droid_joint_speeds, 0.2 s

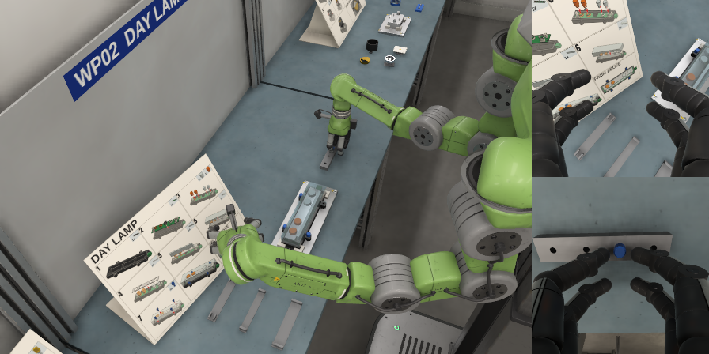R joints 22 -7 69 31 37 -114 105, 501 -366 32, 0 0 -100, 0 -100 0, 20, tips 18 -18 147, 18 18 146, -18 18 147, -18 -18 146. L joints 24 -12 72 56 87 -117 69, 587 218 240, 48 -59 -65, -77 -63 0, 60, tips 18 38 147, 18 -38 147, -18 -38 146, -18 38 146. Torso joints 784. Base. Camera 196 787 1172, 31 -60 -74, -91 -41 -5

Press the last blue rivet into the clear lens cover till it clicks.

[0.00, 0.01, -0.02, 0.00, -0.02, 0.03, -0.02, 0.91, 0.000, 0.014, 0.000, 0.000, -0.005, 0.000, 0.000, -0.011, 0.000, 0.000, 0.007, 0.000, 0.00, 0.00, 0.00, 0.00, 0.00, 0.00, 0.00, 0.52, 0.000, 0.000, 0.000, 0.000, 0.000, 0.000, 0.000, 0.000, 0.000, 0.000, 0.000, 0.000, 0.000, 0.000, 0.000, 0.00]
